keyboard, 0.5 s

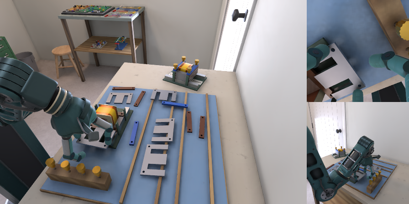R -192 398 297, 1 100 3, -96 1 -27, 75, tips 0 -54 153, 24 14 149, -48 28 153. Base. Camera 455, -2 64 77, 100 3 0

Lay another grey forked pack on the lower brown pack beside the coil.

> d2 f1 w7 q1 x15
